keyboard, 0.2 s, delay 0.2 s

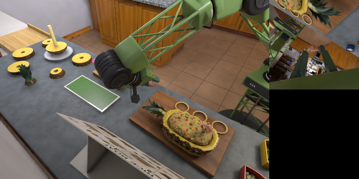R 74 454 524, 58 64 51, -79 59 15, 37. Base. Camera 650, 0 69 73, 100 1 0

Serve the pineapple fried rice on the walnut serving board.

> d12 r1 s13 k4 q11 l6 x2
